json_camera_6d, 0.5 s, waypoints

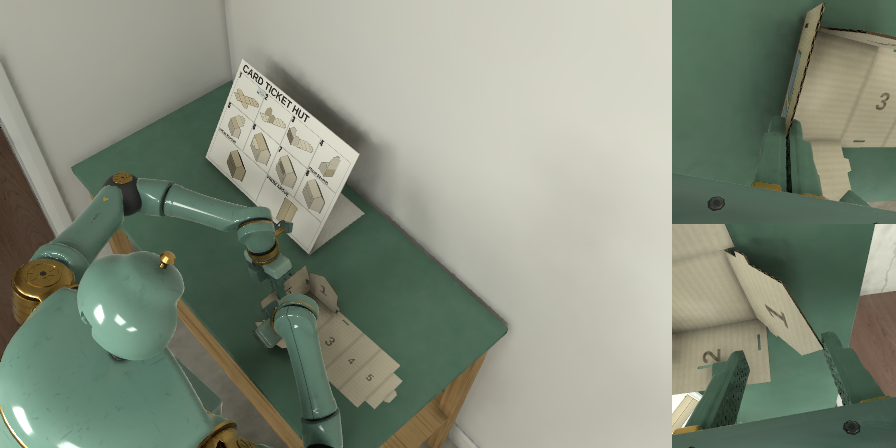R -142 221 1551, -32 20 92, -71 59 -38, 61. L -129 156 1636, 20 74 65, 69 37 -63, 1. Base. Camera 1483, 4 -58 -81
{"right": {"position": [-0.142, 0.221, 1.551], "rotation": [0.625, 0.779, 0.045, -0.712, 0.592, -0.378], "gripper": 0.061}, "left": {"position": [-0.129, 0.156, 1.636], "rotation": [0.701, -0.567, 0.432, 0.686, 0.370, -0.627], "gripper": 0.001}, "base": [0.000, 0.000, 0.000]}

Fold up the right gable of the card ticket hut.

{"right": {"position": [-0.103, 0.179, 1.556], "rotation": [0.614, 0.786, 0.072, -0.712, 0.591, -0.379], "gripper": 0.060}, "left": {"position": [-0.130, 0.157, 1.636], "rotation": [0.706, -0.557, 0.437, 0.683, 0.371, -0.630], "gripper": 0.000}, "base": [0.000, 0.000, 0.000]}
